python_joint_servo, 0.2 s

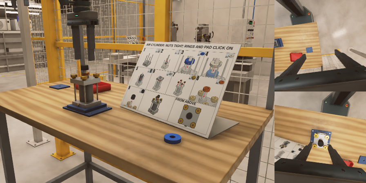R joints 85 50 -86 126 -93 92 -104, 486 -230 1052, 0 0 -100, 1 100 0, 70. L joints 105 56 -75 98 -77 115 -134, 564 383 1297, 0 0 -100, 0 100 0, 128. Torso joints 814. Base. Camera -100 -953 1140, 76 60 -24, 62 -79 -1
right.servo_j([1.478, 0.877, -1.502, 2.204, -1.622, 1.606, -1.809])
right.gripper.move(0.070)
left.servo_j([1.831, 0.974, -1.311, 1.702, -1.345, 2.014, -2.342])
left.gripper.move(0.128)
torso.move(0.814)
base.move(0.000, 0.000, 0.000)

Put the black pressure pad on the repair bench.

right.servo_j([1.435, 0.873, -1.523, 2.200, -1.675, 1.580, -1.809])
right.gripper.move(0.047)
